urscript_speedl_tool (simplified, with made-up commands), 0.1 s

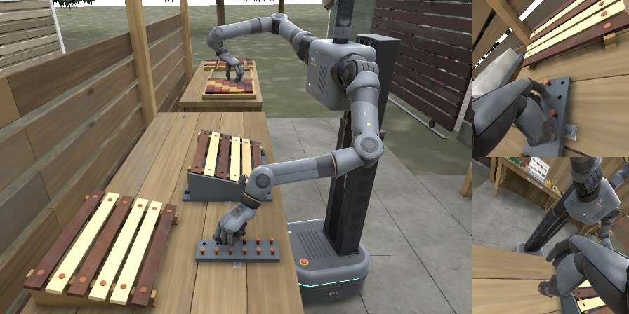R -15 411 1680, 0 100 -1, 87 -1 -49, 43, tips 17 17 124, 26 77 125, 6 76 125, -15 77 121. L -21 684 733, 0 100 0, 79 0 61, 10, tips 17 -28 108, 26 -65 109, 6 -44 75, -13 -40 66. Base. Camera 702, 0 47 88, 100 1 0

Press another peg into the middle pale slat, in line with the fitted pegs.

right: speedl(in_tool([0.000, 0.000, 0.000, 0.00, 0.00, 0.00]), a=5)
right: rq_move(142)
right: set_thumb([0.000, 0.000, 0.000])
right: set_index([0.000, 0.000, 0.000])
right: set_middle([0.000, 0.000, 0.000])
right: set_ring([0.000, 0.000, 0.000])
left: speedl(in_tool([0.000, 0.000, 0.000, 0.00, 0.00, 0.00]), a=5)
left: rq_move(242)
left: set_thumb([0.000, -0.020, 0.000])
left: set_index([-0.010, 0.020, 0.000])
left: set_middle([0.000, 0.000, 0.000])
left: set_ring([0.000, 0.000, 0.000])
set_base([0.000, 0.000, 0.00])
